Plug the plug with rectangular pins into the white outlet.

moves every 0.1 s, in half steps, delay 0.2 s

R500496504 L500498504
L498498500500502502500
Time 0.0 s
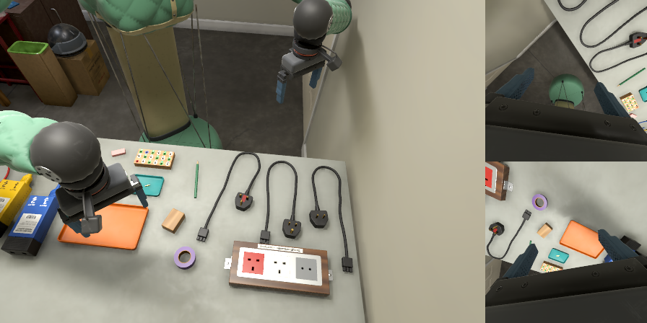C555 R440643314500600500417500444110e322598362 L542644412500600500417500444110e585636521

L491502493499506508500e501494492
L482510482496510519500e507482493
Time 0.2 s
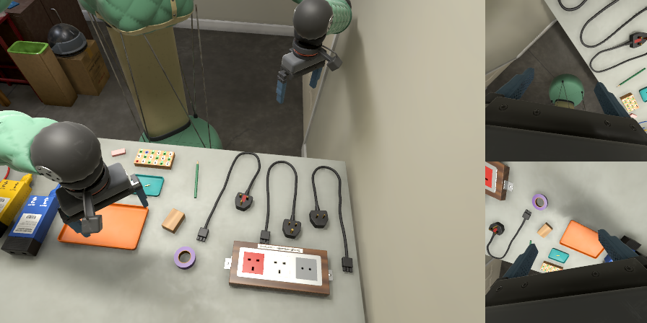C555 R440643314500600500417500444110e322598362 L542644413500600500417500444110e585636521

L475514470493514531500e512472495
L472514463492514537500e514468497
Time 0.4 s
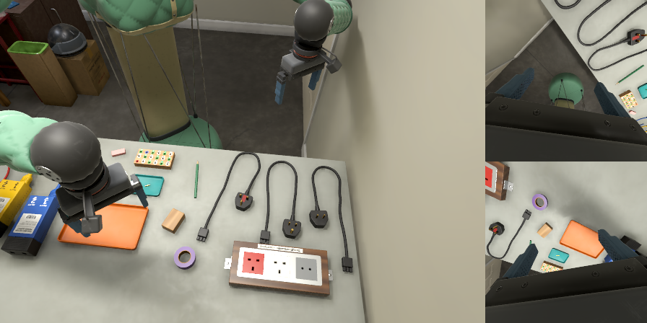C555 R440643314500600500417500444110e322598362 L540645411495600500415496447110e585636521

L474508461488512539500e516464496
L500496502500500500500
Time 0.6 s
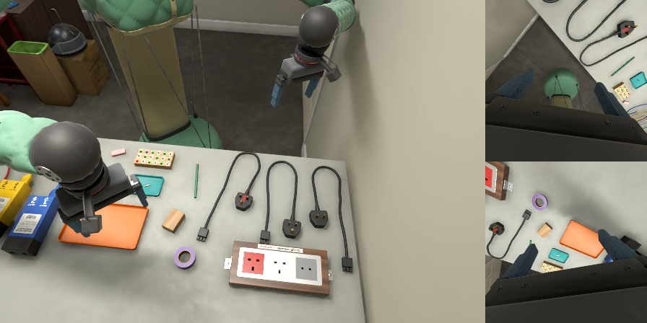C555 R440643314500600500417500444110e322598362 L537647407483598498414484452110e587633521

L500502500
hold
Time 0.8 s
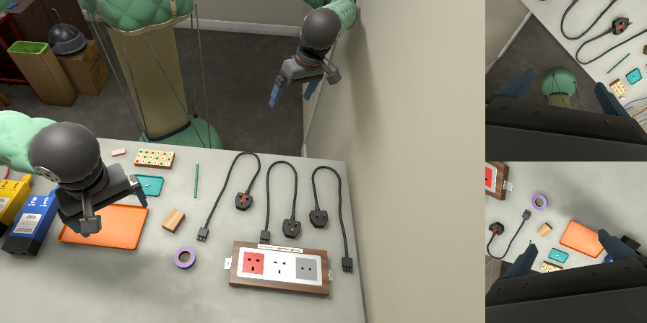C555 R440643314500600500417500444110e322598362 L537647407482598498414483452110e588631522

hold
hold
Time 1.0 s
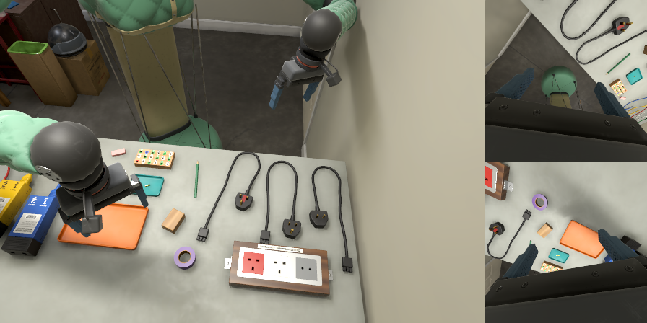C555 R440643314500600500417500444110e322598362 L537647406481598498414483452110e587631521

L469522473489500513484e497498488
L440544448481500528469e486520485
L447542459479502534500
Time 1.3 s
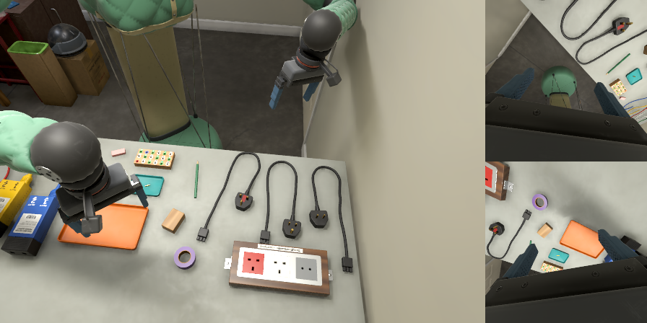C555 R440643314500600500417500444110e322598362 L537647406481598498414483452110e587631521

L470528485481506534474
L486512501481506532500
